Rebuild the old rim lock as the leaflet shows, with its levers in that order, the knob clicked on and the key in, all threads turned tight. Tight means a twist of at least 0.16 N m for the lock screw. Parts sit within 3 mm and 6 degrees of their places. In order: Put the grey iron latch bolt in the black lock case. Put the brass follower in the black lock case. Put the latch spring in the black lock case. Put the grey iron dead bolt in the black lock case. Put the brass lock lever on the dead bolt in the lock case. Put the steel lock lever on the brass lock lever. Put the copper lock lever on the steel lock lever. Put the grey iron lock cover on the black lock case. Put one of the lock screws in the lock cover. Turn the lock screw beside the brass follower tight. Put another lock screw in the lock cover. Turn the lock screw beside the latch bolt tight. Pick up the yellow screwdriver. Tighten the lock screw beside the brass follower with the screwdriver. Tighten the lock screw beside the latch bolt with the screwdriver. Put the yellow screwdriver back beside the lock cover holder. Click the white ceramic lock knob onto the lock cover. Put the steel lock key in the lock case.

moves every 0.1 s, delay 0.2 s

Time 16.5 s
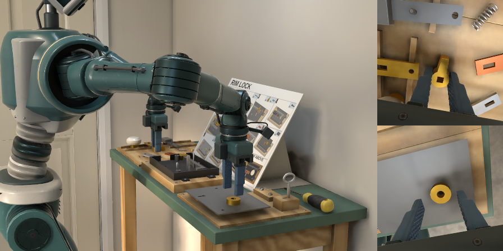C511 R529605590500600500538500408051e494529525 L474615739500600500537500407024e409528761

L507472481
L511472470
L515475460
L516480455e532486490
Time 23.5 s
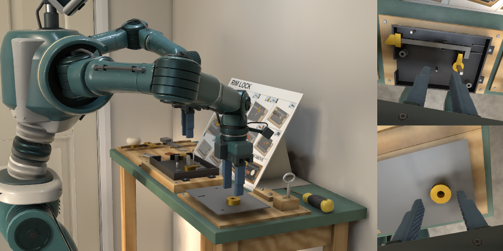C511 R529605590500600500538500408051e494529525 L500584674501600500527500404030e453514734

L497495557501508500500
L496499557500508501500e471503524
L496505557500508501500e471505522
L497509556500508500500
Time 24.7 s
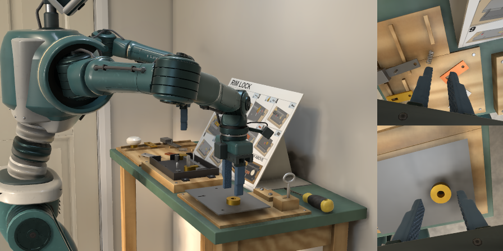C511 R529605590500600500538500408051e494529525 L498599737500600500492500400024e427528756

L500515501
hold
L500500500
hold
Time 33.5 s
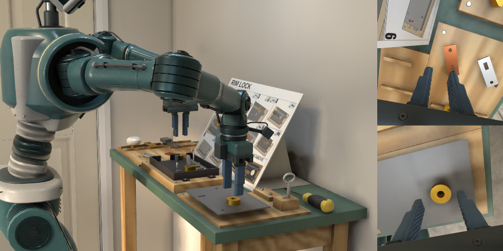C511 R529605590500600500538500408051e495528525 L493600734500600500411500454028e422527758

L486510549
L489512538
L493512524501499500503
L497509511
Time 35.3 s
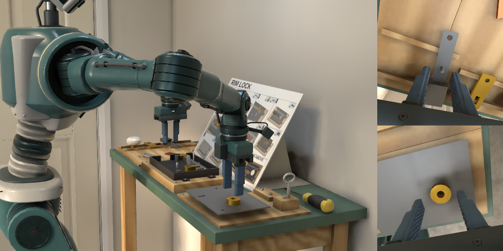C511 R529605590500600500538500408051e495527525 L486613759500600500414500450031e415532760

L500500500500499500479
hold
hold
hold
hold
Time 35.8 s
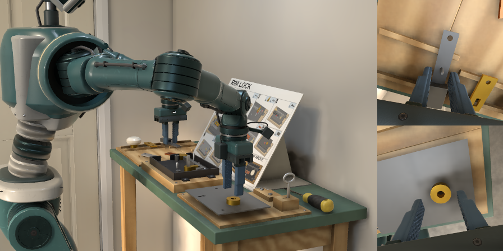C511 R529605590500600500538500408051e495527525 L486613759500600500414500449020e415532760

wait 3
L501491495500501500500
L501482488
L502477475500502500500
L501480462500502500500
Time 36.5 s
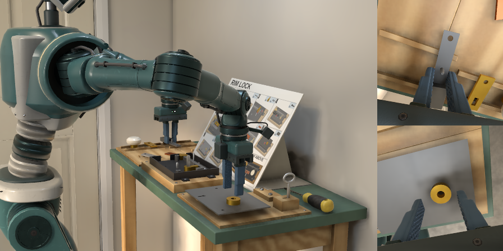C511 R529605590500600500538500408051e495527525 L486610757500600500414500450019e414531760

L502484452500503500500e507490498
L503488449e513490496
L503491447500502501500
L502493447499502501500
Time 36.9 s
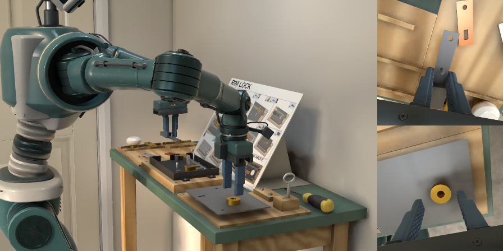C511 R529605590500600500538500408051e495527525 L486603739501600500412501453019e417527760

L502494447499503500500
L502496447
L502498446500502500500
L502499446500502500500
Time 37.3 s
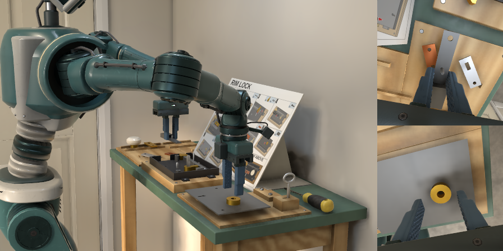C511 R529605590500600500538500408051e495528525 L487601717500600500411500455019e426526756

L502500447500503500500e533497482
L502500447e534496479
L502502450499502500500
L502505454499502500500
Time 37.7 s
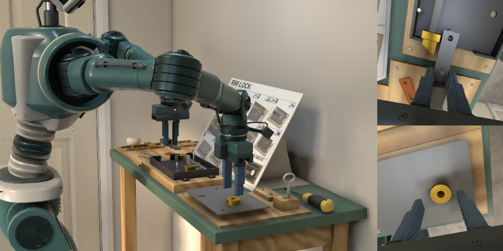C511 R529605590500600500539500408051e495527525 L487601695500600500409500458019e440525749

L502507467500502500500
L501508478500502500500
L500506490
hold
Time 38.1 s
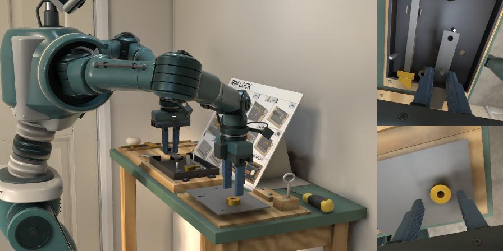C511 R529605590500600500538500408051e495528525 L488604680500600500408500461019e449527741

hold
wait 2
L499500500500498500500
L499501500
L499503500
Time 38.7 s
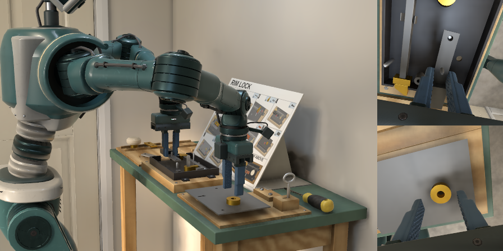C511 R529605590500600500538500408051e495528525 L488604679500600500408500461019e450528740

L500505500
L500506500
L500506500
L500505500
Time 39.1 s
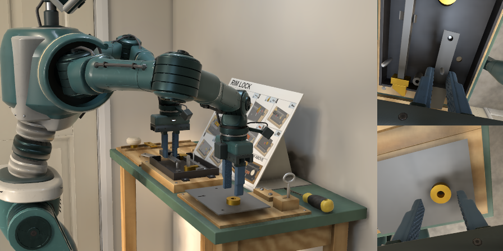C511 R529605590500600500538500408051e495528525 L487606679500600499409500459019e450529740

L500505500
L500506500
L500506500
L500506500
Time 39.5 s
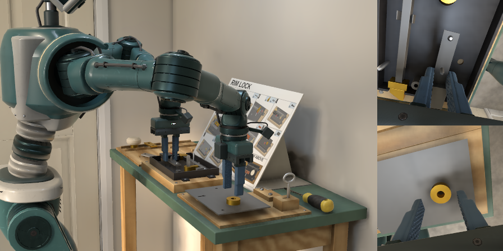C511 R529605590500600500538500408051e495528525 L487609679500600499409500459019e450530740

L500504500
L500499500
hold
hold
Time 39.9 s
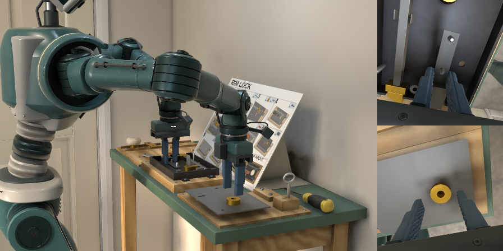C511 R529605590500600500538500408051e495528525 L487610679500600500409500459019e450531740

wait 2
L500500500
L500500500500500500510
L500500500500500500505
hold
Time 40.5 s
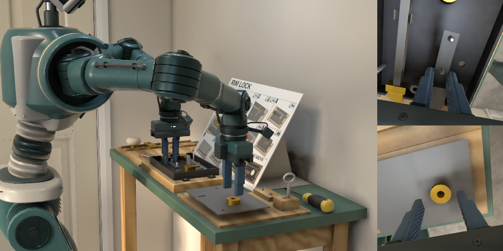C511 R529605590500600500538500408051e495528525 L487610679500600499409500459024e450531740

hold
hold
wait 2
L500490500
L499479502
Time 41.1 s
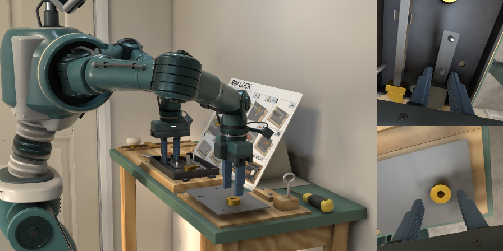C511 R529605590500600500538500408051e495528525 L487610679500600499409500459024e450531740

L497473512
L493475526500499500500
L489480540
L487486549500499500503
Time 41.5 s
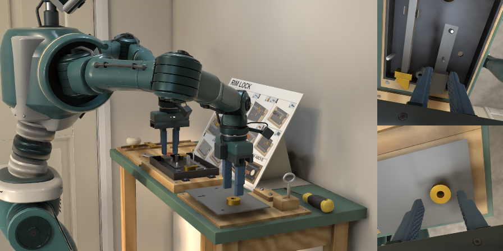C511 R529605590500600500538500408051e495528525 L486600686500600499409500459024e445526744

L486491554
L485495555e455497522
L486499555e456497518
L486501555501500500500
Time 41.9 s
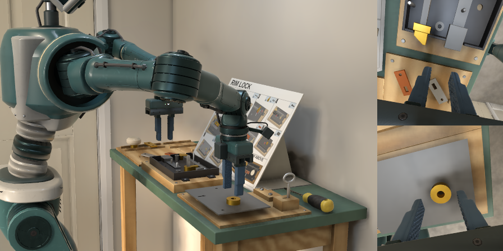C511 R529605590500600500538500408051e495528525 L481596705500600499409500458027e427524756

L485503555
L485505555501499500500
L486509555
L486512553501499500503
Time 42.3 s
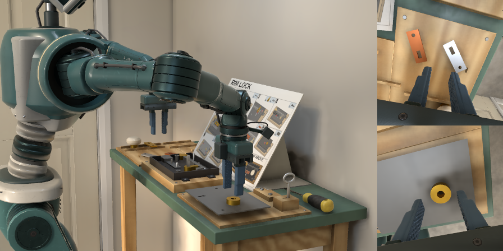C511 R529605590500600500538500408051e495528525 L475597728501600499409500458027e409526761

L487517549
L489521543
L492523530
L496521516e498503500
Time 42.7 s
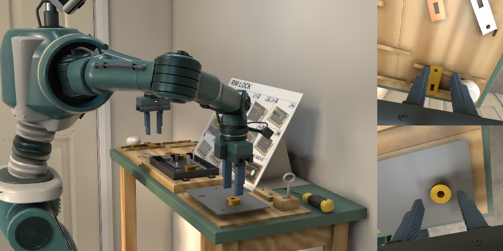C511 R529605590500600500538500408051e495528525 L470604749501600500410501457030e398530763

L498513506e502500500
hold
hold
hold
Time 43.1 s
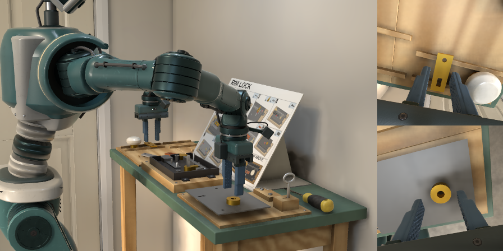C511 R529605590500600500539500408051e495527525 L469610753501600500410501457030e398530763

L500504499500498501500
L499508498
L498510499500498500500
L499508500
L499505500
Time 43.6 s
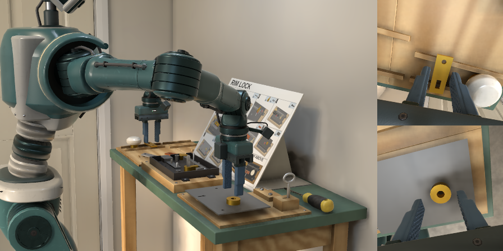C511 R529605590500600500538500408051e495528525 L469612753500600500410500455030e399531763

hold
hold
L500500500500500500482
hold
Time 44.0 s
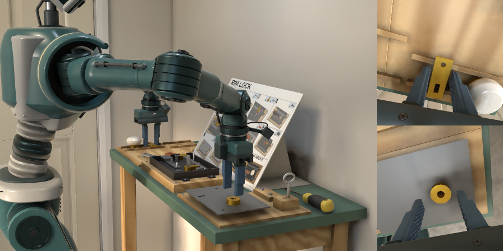C511 R529605590500600500538500408051e495527525 L468614753500600500411500455030e399532763

hold
hold
hold
hold
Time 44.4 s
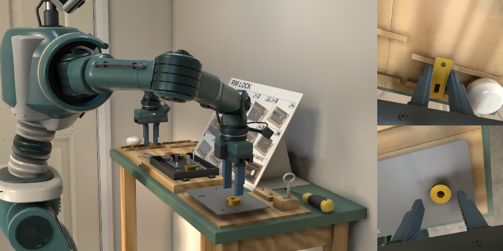C511 R529605590500600500538500408051e495527525 L468614753500600500411500455023e399532763

L501490499
L502480495
L505475483500501500500
L509476470
L512480459
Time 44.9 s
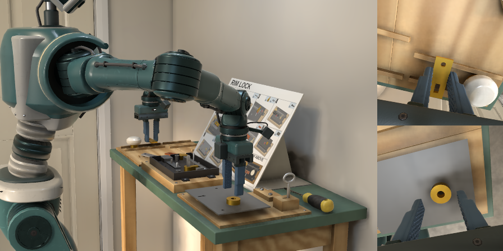C511 R529605590500600500538500408051e495527525 L469607750500600500411501455023e398530763

L514484453499501500500e526492497
L515489450e530490496
L515492450500501500500
L514495450500501500500
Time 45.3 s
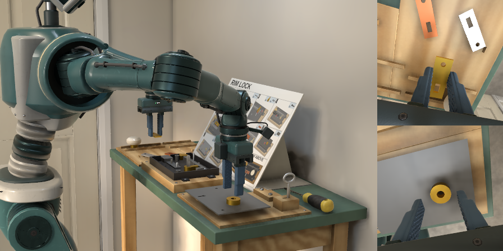C511 R529605590500600500538500408051e495528525 L474600731500600500410500456023e408527762

L514496449
L515497449499501500500
L515498450499502500500
L515500450e542497480
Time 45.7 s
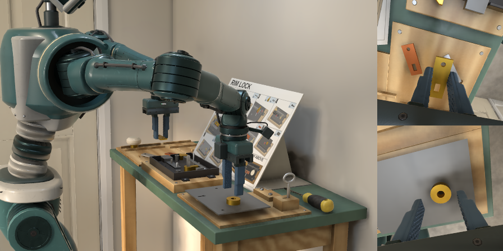C511 R529605590500600500538500408051e495528525 L480598710500600500409500458023e424525757

L515501449500501500500
L514502450500501500500
L514504451
L513506454499501500500
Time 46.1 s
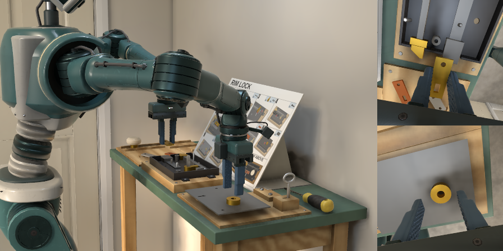C511 R529605590500600500538500408051e495527525 L486599689500600500409500459023e442525747

L512509458
L509512470500501499500
L505513482500501499500
L502509493
